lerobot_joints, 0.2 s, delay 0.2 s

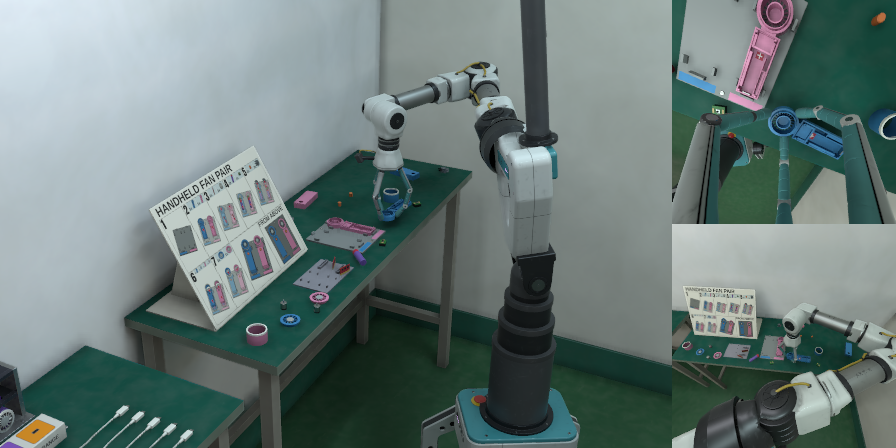R joints 74 99 -70 129 -90 84 -24, 330 -383 42, 0 0 -100, -58 -81 0, 42, tips 0 -28 199, 23 13 199, -24 15 199. Torso joints 243. Base. Camera 551 1823 1097, -3 -90 -44, -100 3 0
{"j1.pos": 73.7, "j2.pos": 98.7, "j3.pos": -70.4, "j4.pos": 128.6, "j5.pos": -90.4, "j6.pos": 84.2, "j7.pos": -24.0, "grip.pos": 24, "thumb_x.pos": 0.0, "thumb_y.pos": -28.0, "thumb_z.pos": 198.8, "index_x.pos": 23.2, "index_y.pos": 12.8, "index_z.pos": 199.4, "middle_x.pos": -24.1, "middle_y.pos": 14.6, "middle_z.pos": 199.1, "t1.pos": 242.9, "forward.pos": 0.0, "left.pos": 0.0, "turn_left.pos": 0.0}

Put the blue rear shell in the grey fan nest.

{"j1.pos": 74.9, "j2.pos": 85.6, "j3.pos": -66.2, "j4.pos": 121.1, "j5.pos": -92.1, "j6.pos": 91.6, "j7.pos": 10.9, "grip.pos": 16, "thumb_x.pos": 0.0, "thumb_y.pos": -19.3, "thumb_z.pos": 196.7, "index_x.pos": 11.2, "index_y.pos": 6.8, "index_z.pos": 195.4, "middle_x.pos": -12.4, "middle_y.pos": 7.6, "middle_z.pos": 195.6, "t1.pos": 242.8, "forward.pos": 0.1, "left.pos": -0.2, "turn_left.pos": 0.0}
